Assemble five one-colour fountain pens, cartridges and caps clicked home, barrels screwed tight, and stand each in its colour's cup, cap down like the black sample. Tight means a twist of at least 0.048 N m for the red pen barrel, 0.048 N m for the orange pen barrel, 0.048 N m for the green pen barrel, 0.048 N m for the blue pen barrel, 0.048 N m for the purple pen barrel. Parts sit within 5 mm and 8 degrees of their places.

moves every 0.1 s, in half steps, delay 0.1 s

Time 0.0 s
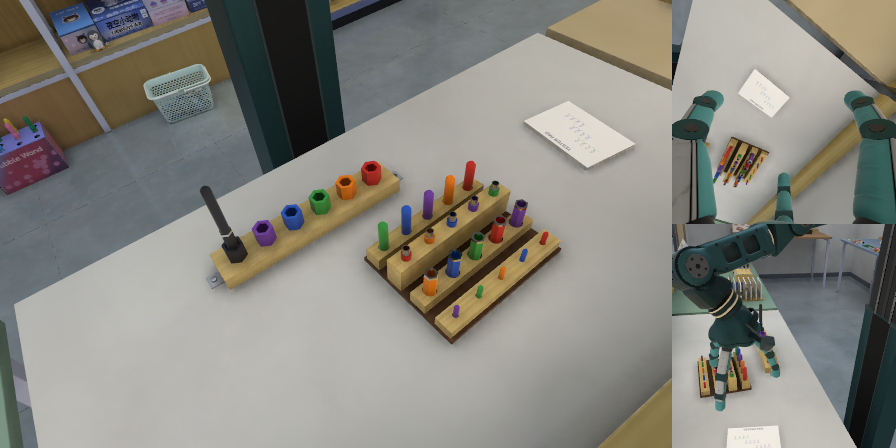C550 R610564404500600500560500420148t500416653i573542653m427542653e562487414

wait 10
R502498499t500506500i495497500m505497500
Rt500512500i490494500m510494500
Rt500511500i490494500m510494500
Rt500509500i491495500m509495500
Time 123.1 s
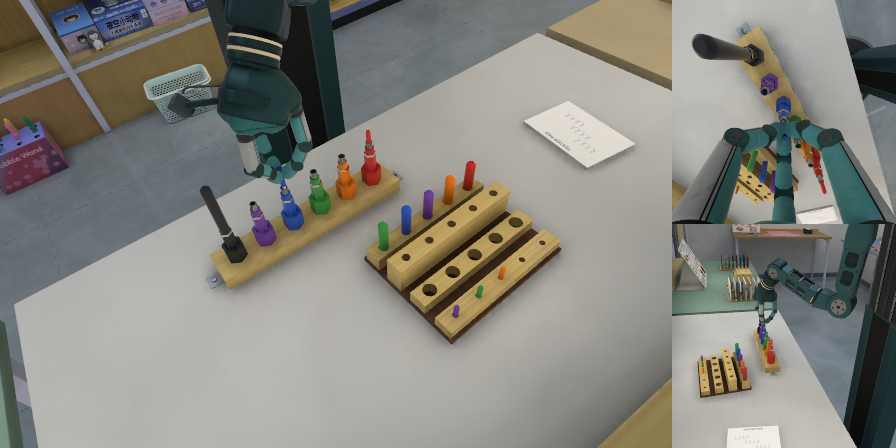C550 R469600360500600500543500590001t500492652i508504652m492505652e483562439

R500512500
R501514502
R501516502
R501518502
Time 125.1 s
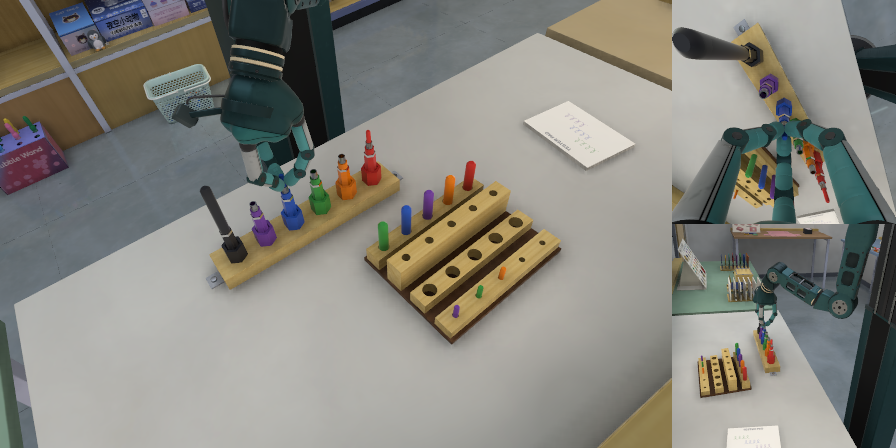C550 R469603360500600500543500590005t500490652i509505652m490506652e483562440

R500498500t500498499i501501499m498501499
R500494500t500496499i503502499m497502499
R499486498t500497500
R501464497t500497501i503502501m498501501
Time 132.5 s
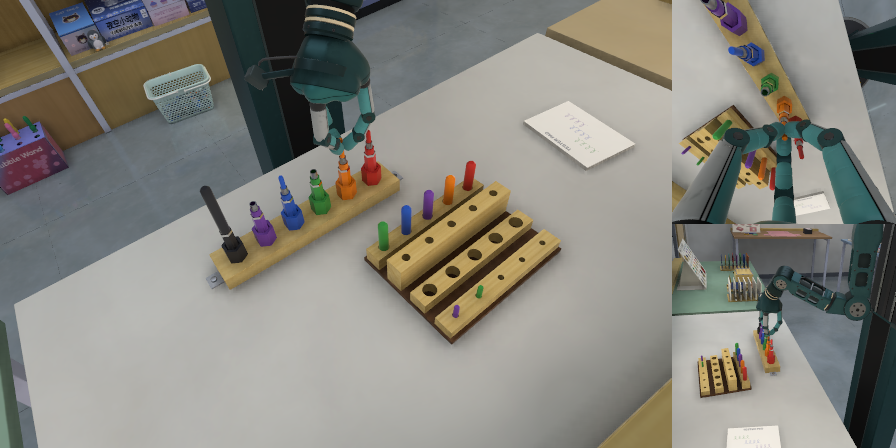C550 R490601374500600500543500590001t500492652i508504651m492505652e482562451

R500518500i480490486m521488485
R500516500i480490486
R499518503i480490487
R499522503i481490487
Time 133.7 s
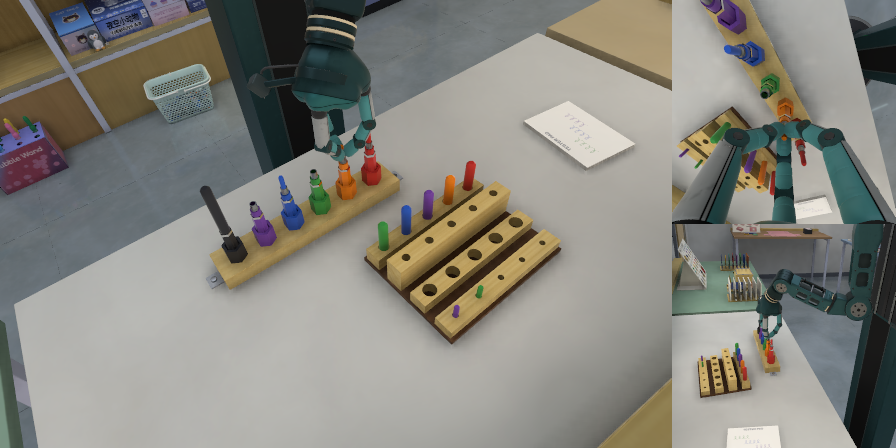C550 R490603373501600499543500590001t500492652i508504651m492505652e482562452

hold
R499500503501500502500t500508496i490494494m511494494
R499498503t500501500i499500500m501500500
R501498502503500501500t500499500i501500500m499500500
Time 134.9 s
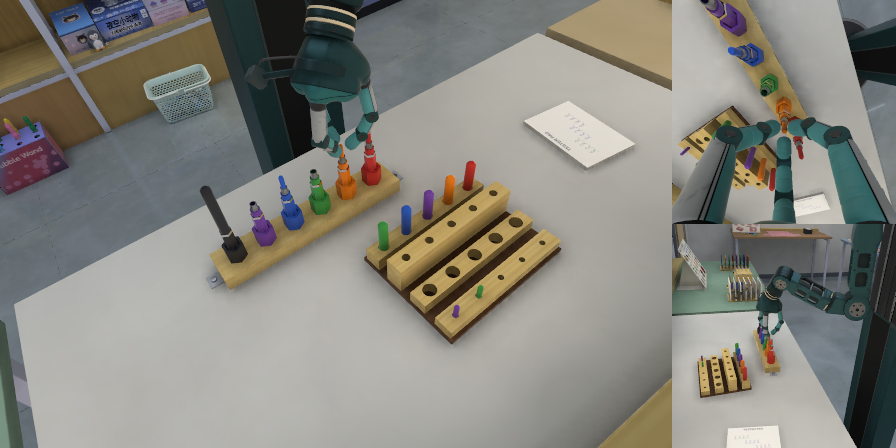C550 R490597373500600501543500590013t500485652i513507652m487508652e483562448

R539454443t500499500
R554482425500498500500
R561510418500496500500
R562530420
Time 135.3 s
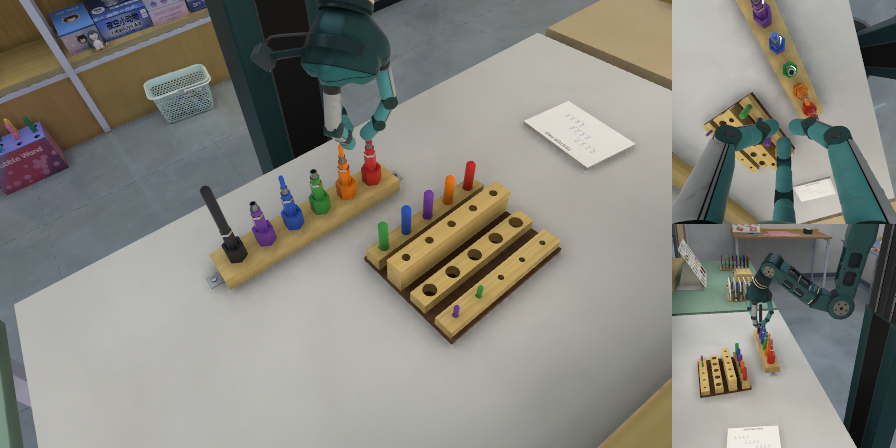C550 R499591361500600501542500591015t500484652i513508652m486508653e488561431

R564540426500498500500
R564546431499496498500
R564550431497496499500
R563550429497496499500
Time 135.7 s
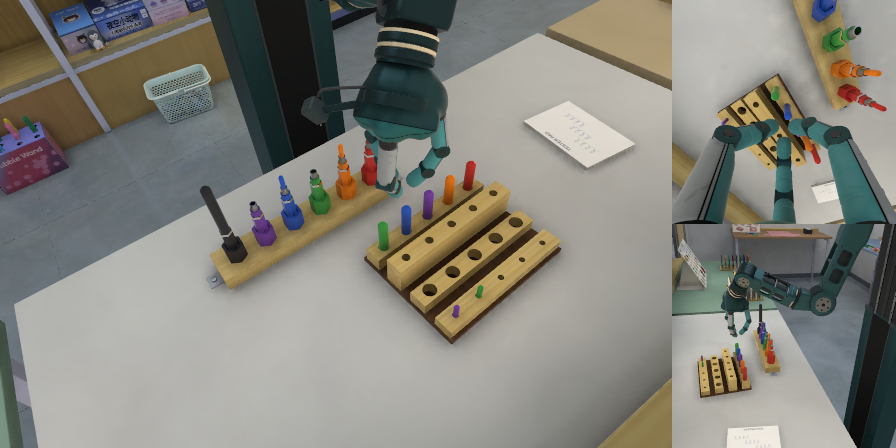C550 R512599345499600501540499592015t500484652i513508652m486508653e496557418

R564550431
R561550434499498498500
R556548440497496499500
R544544452
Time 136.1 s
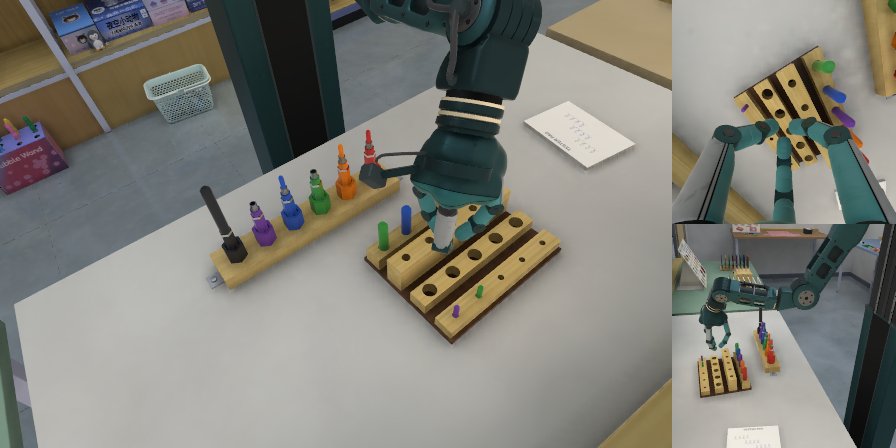C550 R526610331499600502538499593015t500484652i513508652m486508653e504549404

R532538463
R519526480
R506512494
R500506500
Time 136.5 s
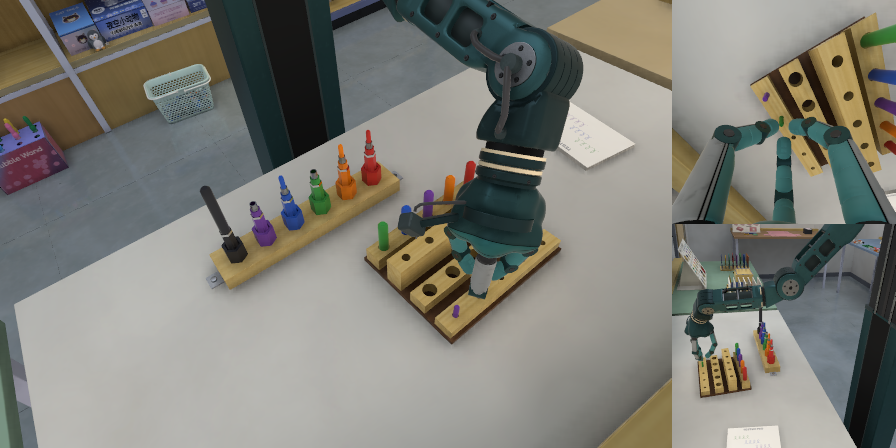C550 R532617324499600501537500593015t500484652i513508652m486508653e509543397

R498504501
hold
hold
R501510497
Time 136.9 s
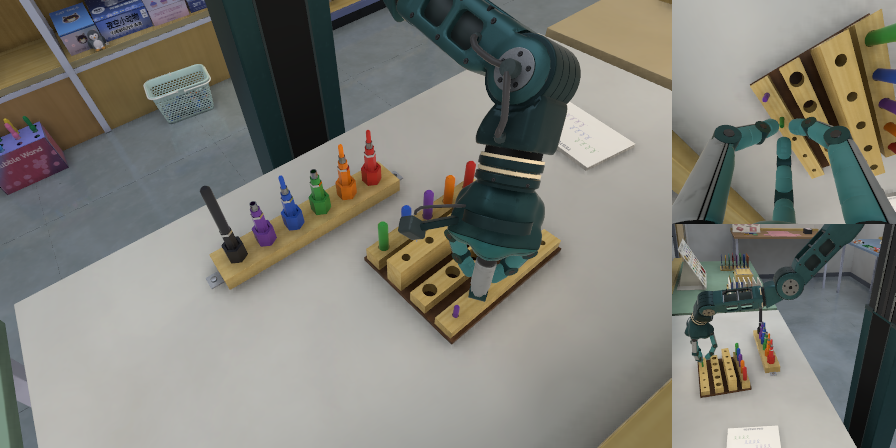C550 R532617324499600500537500593015t500484652i513508652m486508653e509543397

R502520496
R502526499501500497500
R501528502t500502500i498499500m503499500
R500522500t500504500i496498500m504497500
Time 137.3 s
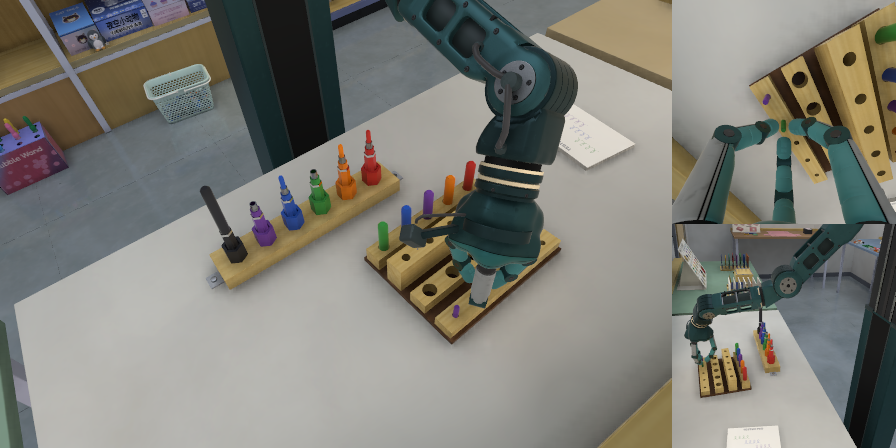C550 R532622324500600501537499593015t500484652i513508652m486508653e510541395

Rt500504500m505497500
R500504500t500504500i496498500m505497500
Rt500504500i496498500m505497500
Rt500502500i496498500m501499499
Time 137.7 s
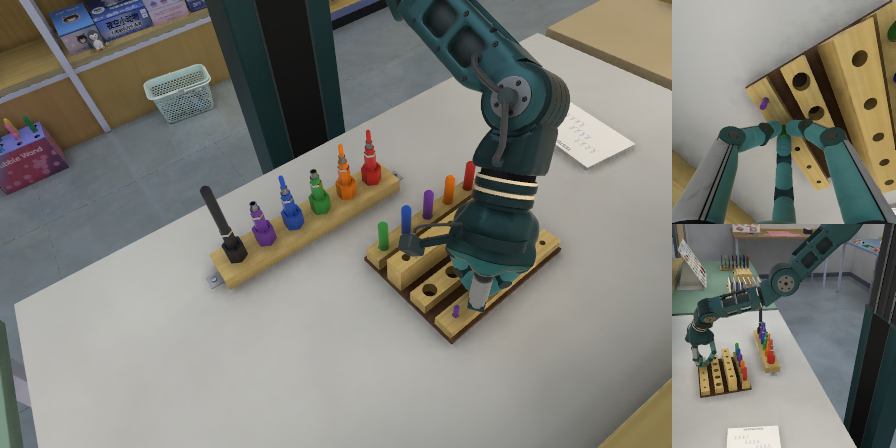C550 R532624324501600500537499593005t500489652i510506653m491505653e510540394

Rt500503499i496498498m505497497
R500496500t500509495i488493492m513492491
R500474500t500512493i485491489m517490489
R497448502498500501500i486492490m516491490
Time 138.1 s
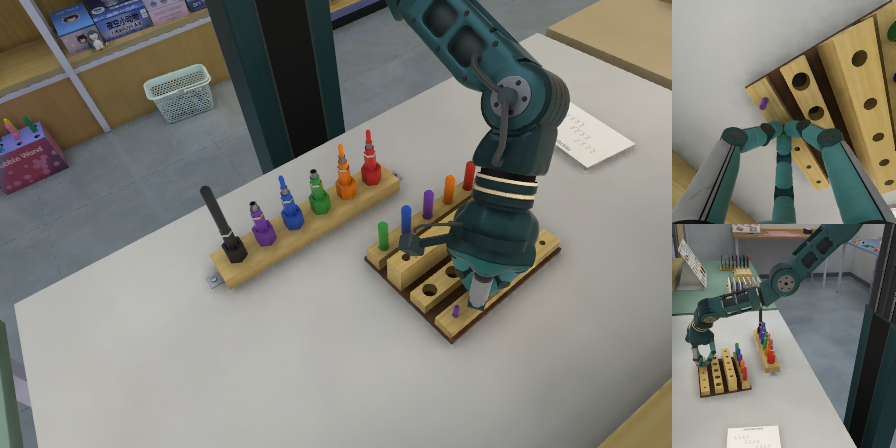C550 R532623324501600500537499593002t500490652i508505652m492504652e509541395

R487432510
R475426521t500513493i485491490m517490489
R458432536t500514492i483490488m519489487
R445446545t500516491i481489486m521488485
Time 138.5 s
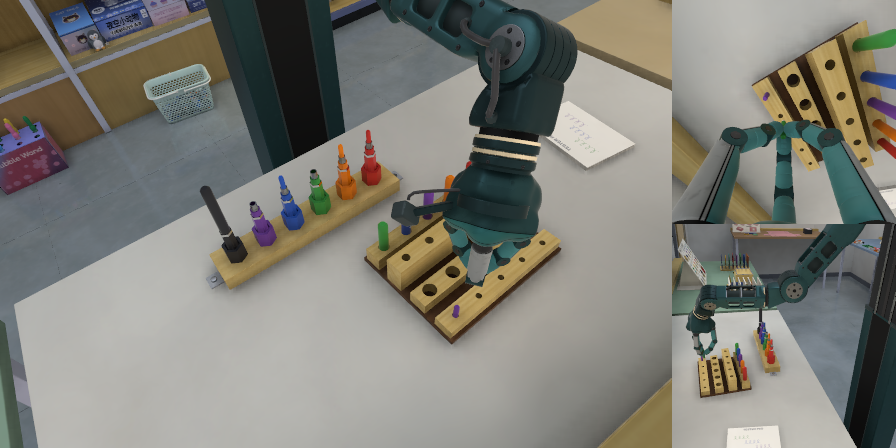C550 R528608327500600499537501593001t500490652i508504652m493504652e504549404

R434462554
R428472560
R423480563
R421484564
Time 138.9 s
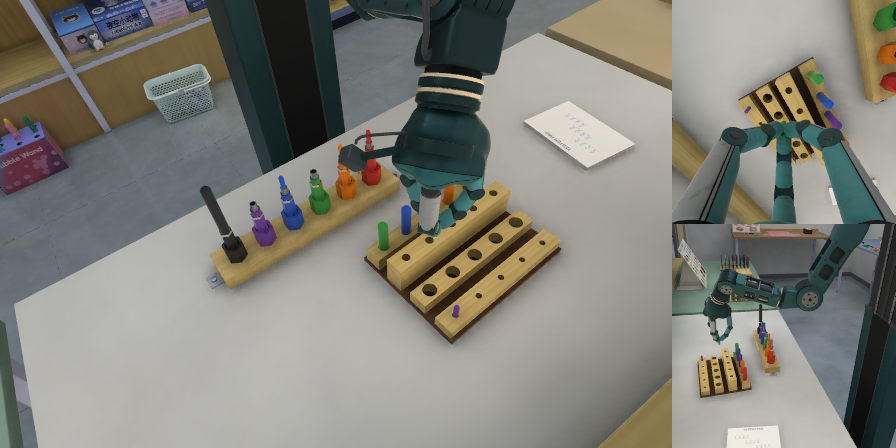C550 R514600338500600499537501593001t500490652i507504651m493504652e495557417

R421486564503498501500
R423484563
R425484562
R427486561
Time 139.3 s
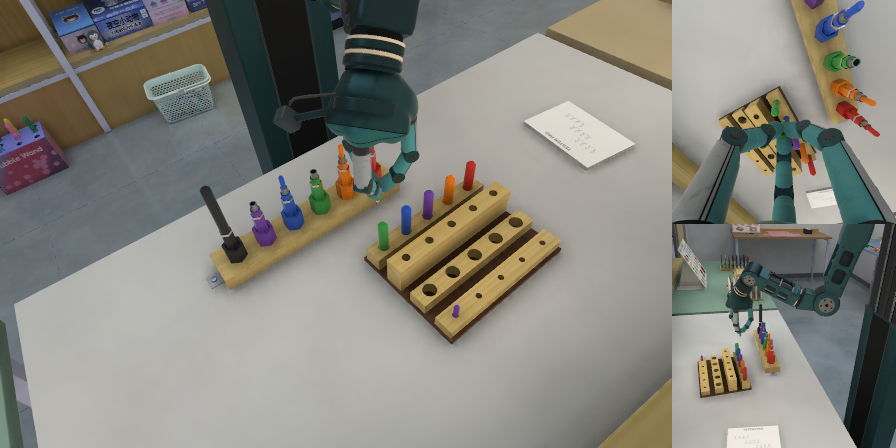C550 R498597352501600500536500593001t500490652i507504651m493504652e487561431

R430490559
R435492556
R445500545t500514492i484491489m517489488
R461508532t500511494i488492492m514491491
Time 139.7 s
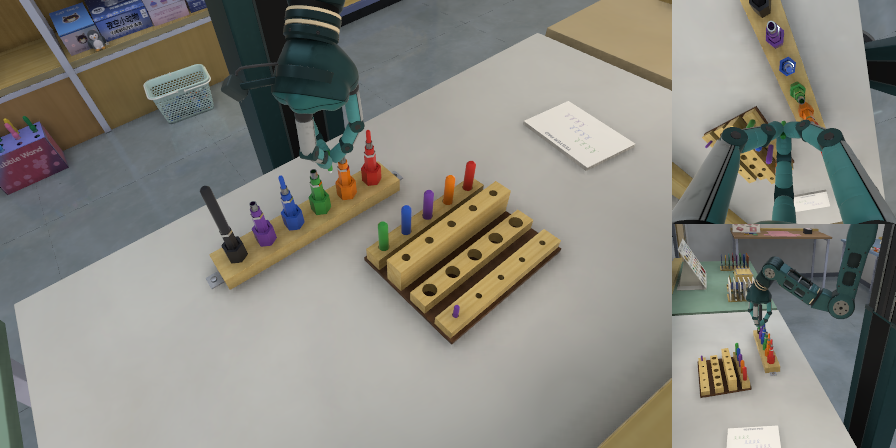C550 R483595364501600500536500593001t500490652i507504651m493504652e484562442

R479510516m514491491
R493506504i487492492m514491491
R500502500501500502500i487492492m514491491
hold
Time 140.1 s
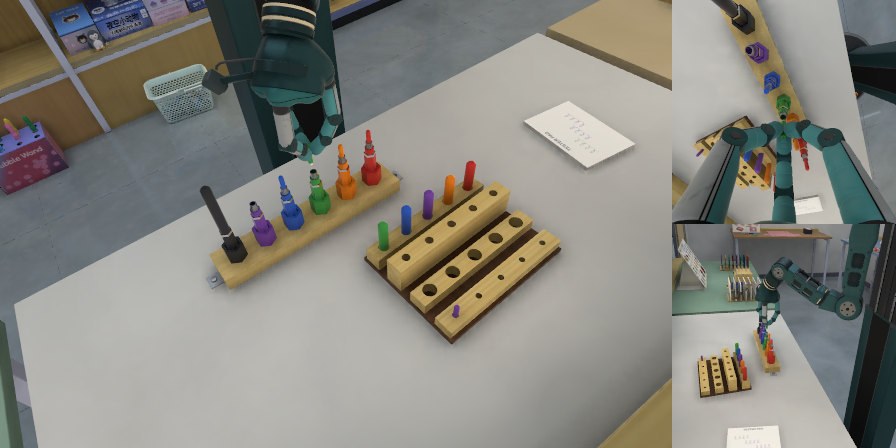C550 R479596367500600500536500593002t500490652i508504652m493504652e483562445

hold
R500500500
hold
Rm514491491
Rm514491491
Ri487492492m514491491
Ri487492492m514491491
R500502500i487492492m514490491
R502506499i487492492m514490491
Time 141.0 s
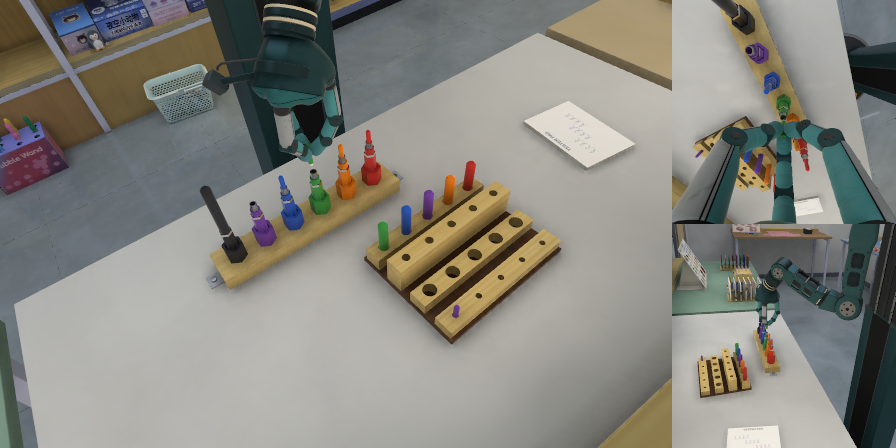C550 R479596367500600500536500593002t500490652i508505652m493504652e483562445

R502510499i487492492m514490491
R500512500i487492492m514490491
R500512500i487492492m513490491
R500512500i487492492m513490491
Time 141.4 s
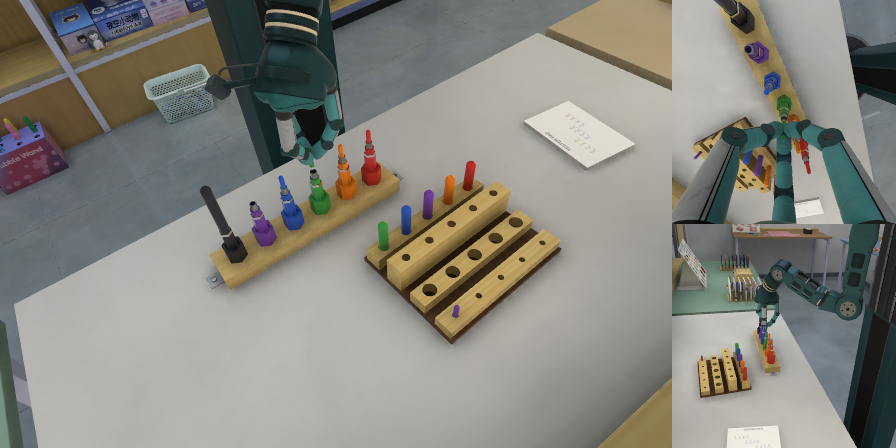C550 R479598367500600501536500593002t500490652i508505652m493504652e483562446

R500510500i487492492m513490491
R500510500i487492492m513490491
R500512500i487492492m513490491
R500514500t500512493i487491491m514490490
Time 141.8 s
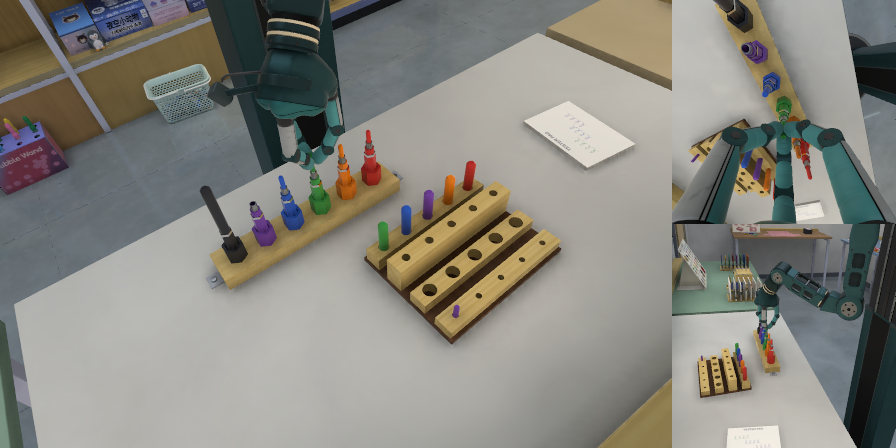C550 R479600367500600500536500593002t500490652i508504652m493504652e483562446

R500514500t500514492i485490490m516489489
R499516503500500500500t500515491i483489488m518488487
R500516500t500516490i482488487m519487486
R500518500i482488487m519487486
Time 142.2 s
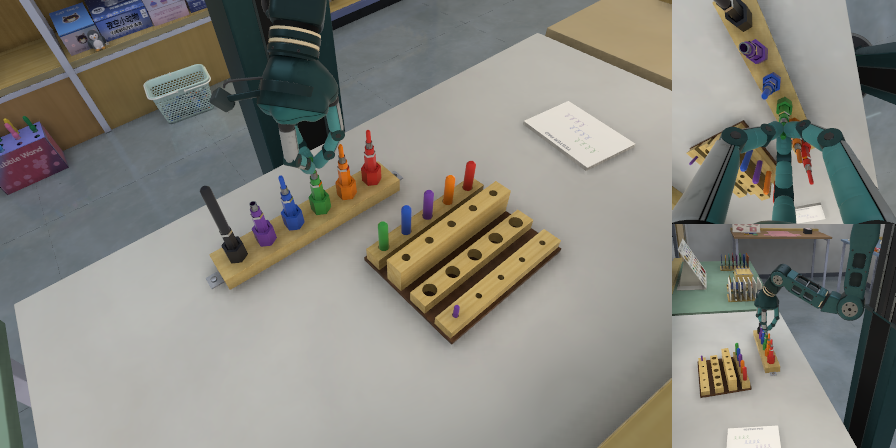C550 R479602367500600500536500593001t500490651i508504651m493504652e483562447

R501520502i482488487m519487486
R499522503t500516491i482488487m519487486
R499526503i482488488m519487486
R501502497500500500500t500515492i481489487
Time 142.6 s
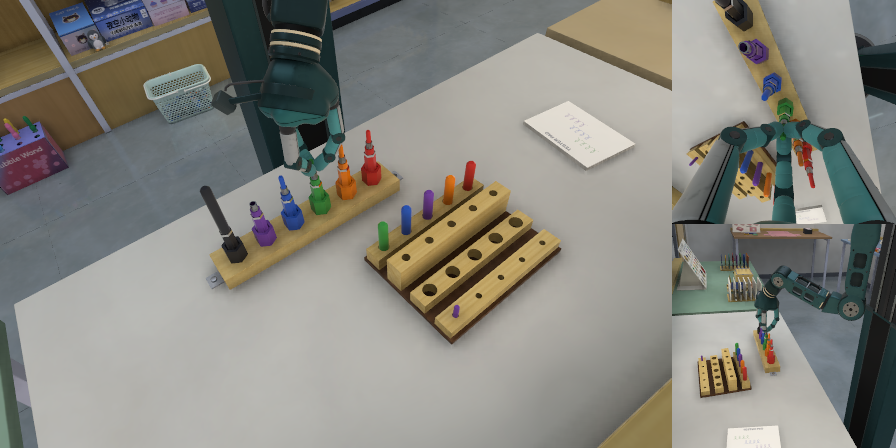C550 R479604367500600499536501593001t500490651i507504651m493504652e483562447

R500492500502500499500
R499498498
R500500500500500500500
hold
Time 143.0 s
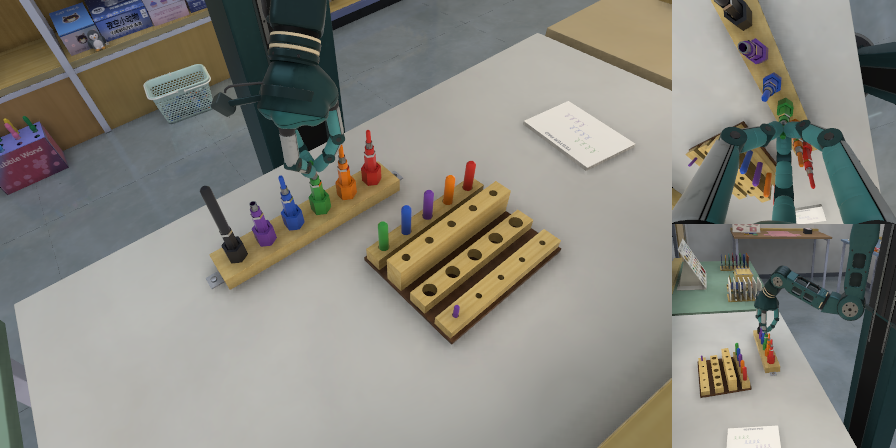C550 R479604366500600500536500593001t500490652i507504651m493504652e483562447

hold
R500500500t500515492i482490488m519489487
Rt500511494i487492491m514492490
R499500503503500501500t500506497i492495495m508495495
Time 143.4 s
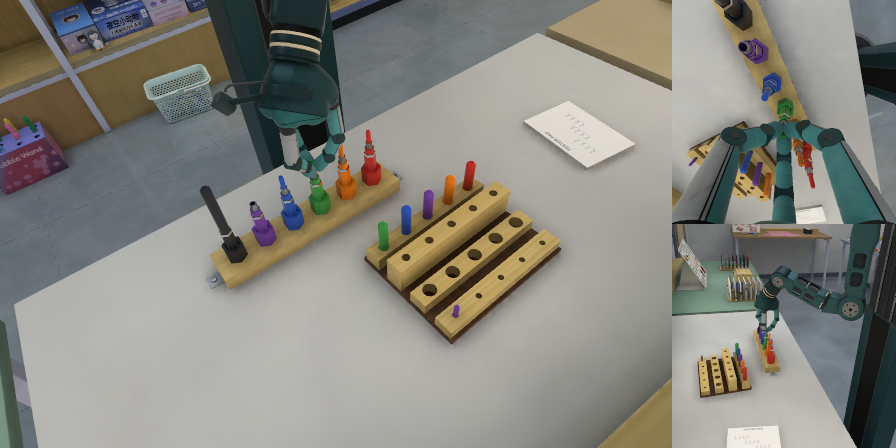C550 R479603367500600499536501593001t500490652i507504651m493504652e483562447

Rt500501500i499499500m501499500
Rt500499500i501500500m499500500
R500498500t500499500i501501500
Rt500498499i501501499m499501499
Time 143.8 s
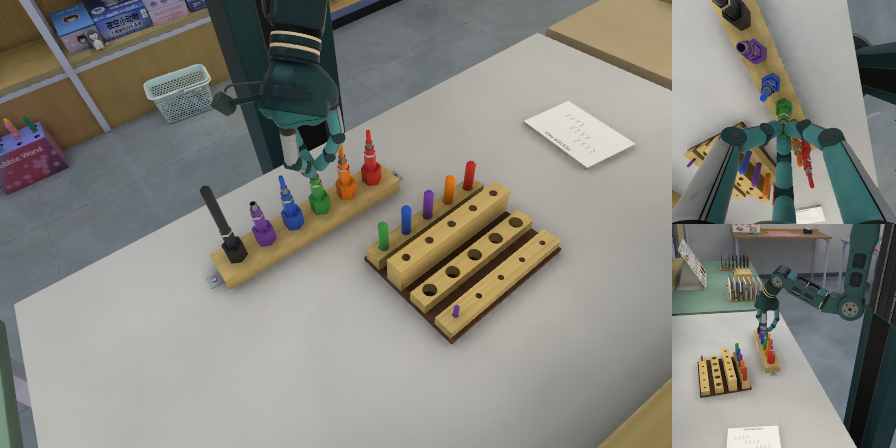C550 R479603367500600500536500593005t500488652i509505652m491505653e483562447

Rt500498499i502501499m498501499
R500496500t500497499i502501499m497502499
R500492500t500498500i503502500m496502500
R502480499t500499501i503502501
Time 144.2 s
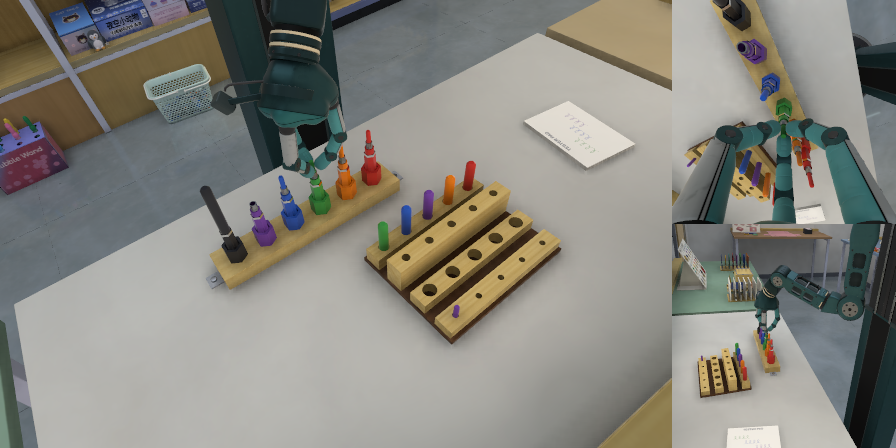C550 R479603367500600500536500593010t500485651i511506651m489506651e483562447

R502456496t500499501m498501501
R512440481500498500500
R528444456m499501501
R544466433502496499500
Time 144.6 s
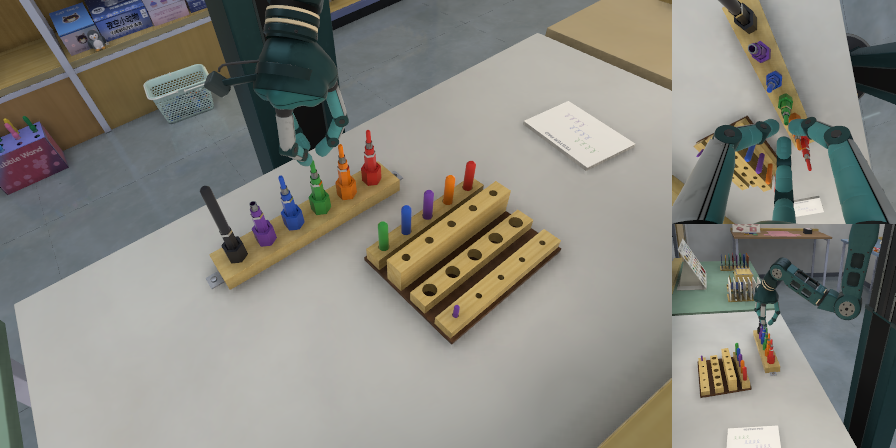C550 R481593364500600500535500594014t500484652i513508652m487508652e484562439

R557494419502494499500
R565518416500492500500
R567534424500490500500
R568544430499490498500
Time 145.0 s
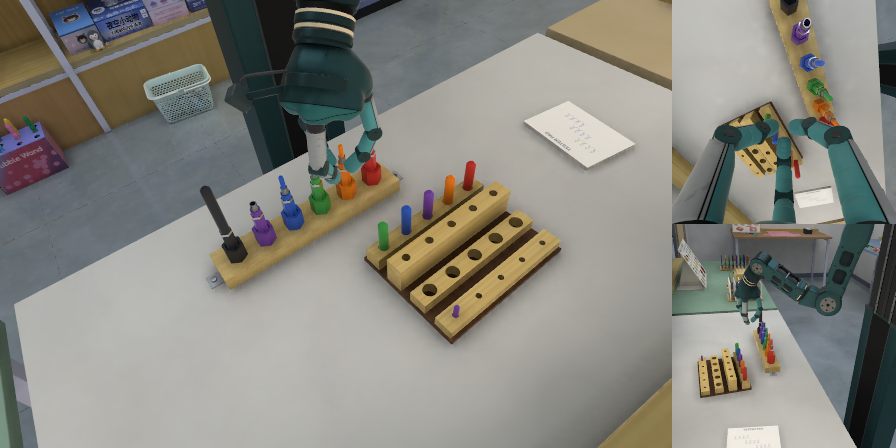C550 R494593348499600501531499595015t500484652i513508652m486508653e488559423

R568548430497490499500
R567550431497490499500
R567550431497490499500
R565550432499490498500
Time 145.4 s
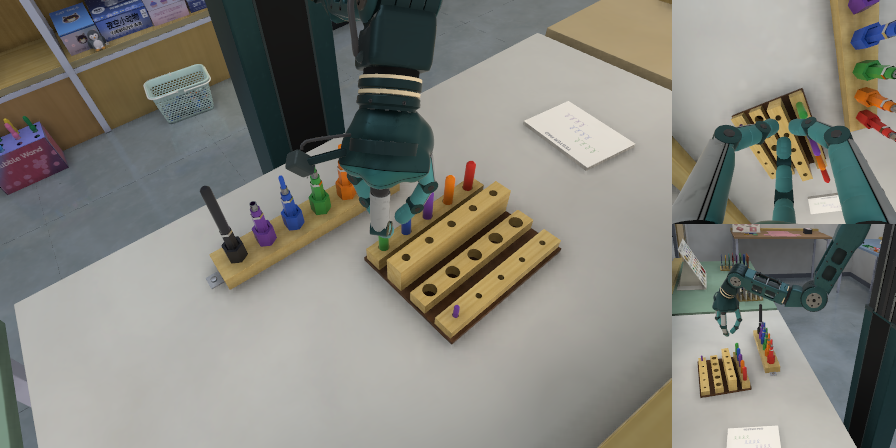C550 R508603333499600501524499597015t500484652i513508652m486508653e494554410

R562548436499492498500
R554544446497492499500
R542542457497494499500
R530534471497496499500
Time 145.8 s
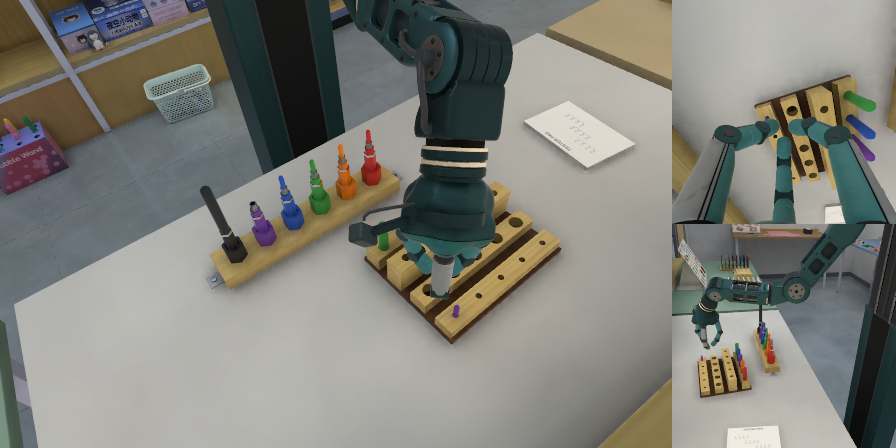C550 R521613320499600501517499598015t500484652i513508652m486508653e502545397

R513520486
R501510497
R498504501
R498504501
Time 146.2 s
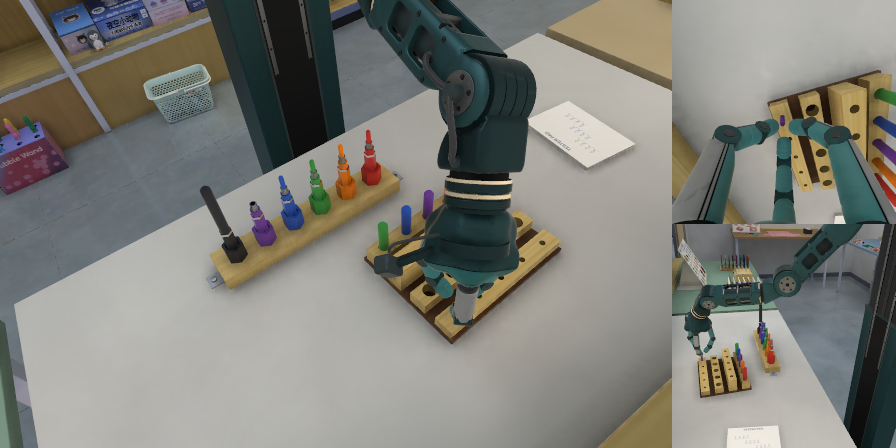C550 R523617318499600501516499599015t500484652i513508652m486508653e503543395

R500502500
hold
hold
hold
